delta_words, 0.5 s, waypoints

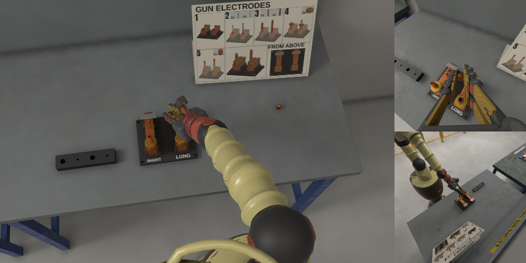R -83 1218 574, -44 71 56, 78 -1 63, 14. Camera 1428, 0 92 39, 100 0 0

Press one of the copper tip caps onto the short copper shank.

R left 73 down 3 near 48 tipnear 1 ccw 3 close 6
